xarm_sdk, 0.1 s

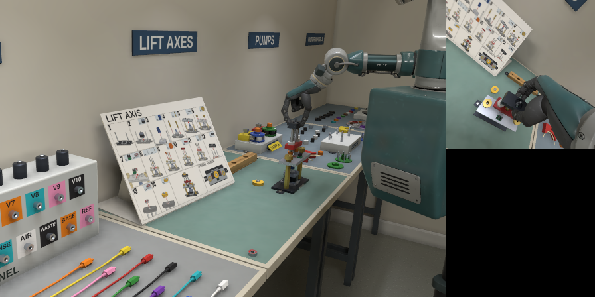R 572 -171 213, -4 3 -100, 90 44 -2, 25, tips 15 26 124, 24 65 125, 6 65 126, -10 43 56, -22 42 51. Base. Camera -406 837 504, 77 -57 -27, -58 -81 5
arm.set_servo_cartesian([571.7, -171.1, 212.6, -178.6, -2.8, 116.2])
arm.set_gripper_position(218)
arm.move_thumb(14.8, 25.8, 124.5)
arm.move_index(24.0, 65.5, 125.3)
arm.move_middle(6.3, 65.3, 126.0)
arm.move_ring(-9.9, 42.7, 56.1)
arm.move_little(-21.7, 41.7, 51.1)
base.move(0.0, 0.0, 0.0)

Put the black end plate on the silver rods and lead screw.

arm.set_servo_cartesian([571.6, -171.2, 213.0, -178.6, -2.8, 116.2])
arm.set_gripper_position(90)
arm.move_thumb(16.6, 46.9, 118.4)
arm.move_index(22.5, 56.2, 123.2)
arm.move_middle(5.6, 52.6, 121.0)
arm.move_ring(-10.1, 43.0, 55.9)
arm.move_little(-21.1, 41.2, 51.5)
base.move(0.3, -0.1, 0.0)
